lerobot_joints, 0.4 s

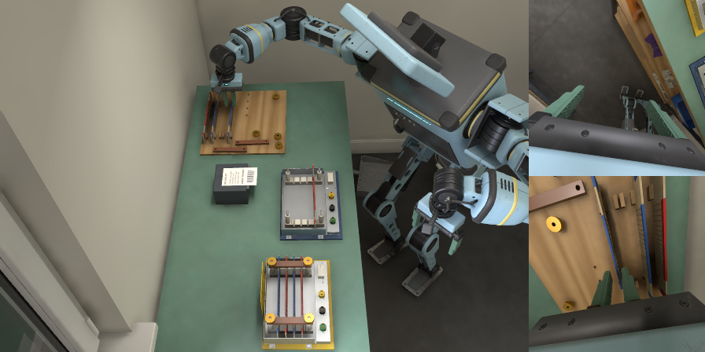R joints 100 88 -68 89 89 -91 -46, 422 -606 81, -1 0 -100, 73 -68 0, 18. L joints 141 65 -92 118 106 -101 54, 429 316 201, -1 0 -100, 0 -100 0, 110. Torso joints 358. Base. Camera 1242 714 1445, -38 -53 -76, -76 64 -7
{"right_j1.pos": 99.9, "right_j2.pos": 87.7, "right_j3.pos": -68.5, "right_j4.pos": 89.3, "right_j5.pos": 89.3, "right_j6.pos": -91.3, "right_j7.pos": -45.9, "right_grip.pos": 16, "left_j1.pos": 140.8, "left_j2.pos": 65.4, "left_j3.pos": -92.0, "left_j4.pos": 117.7, "left_j5.pos": 105.7, "left_j6.pos": -100.5, "left_j7.pos": 53.7, "left_grip.pos": 100, "t1.pos": 358.1, "forward.pos": 0.0, "left.pos": 0.0, "turn_left.pos": 0.0}

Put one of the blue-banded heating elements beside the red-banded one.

{"right_j1.pos": 99.5, "right_j2.pos": 87.7, "right_j3.pos": -68.7, "right_j4.pos": 89.3, "right_j5.pos": 89.3, "right_j6.pos": -90.5, "right_j7.pos": -45.9, "right_grip.pos": 16, "left_j1.pos": 140.8, "left_j2.pos": 65.4, "left_j3.pos": -92.0, "left_j4.pos": 117.7, "left_j5.pos": 105.7, "left_j6.pos": -100.5, "left_j7.pos": 53.7, "left_grip.pos": 100, "t1.pos": 358.1, "forward.pos": 0.0, "left.pos": 0.1, "turn_left.pos": 0.0}
